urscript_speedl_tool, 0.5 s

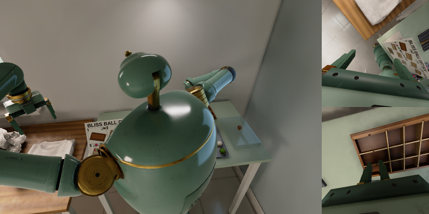R 173 814 1044, 0 100 1, 99 0 15, 20. L -503 457 516, 0 100 0, 69 0 72, 110. Base. Camera 891, -2 61 79, 100 3 0

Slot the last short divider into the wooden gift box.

speedl(in_tool([-0.022, -0.231, -0.004, 0.00, -0.01, 0.02]), a=5) # right
rq_move(208) # right
speedl(in_tool([0.000, 0.000, 0.000, 0.00, 0.00, 0.00]), a=5) # left
rq_move(0) # left
set_base([0.000, 0.000, 0.000])
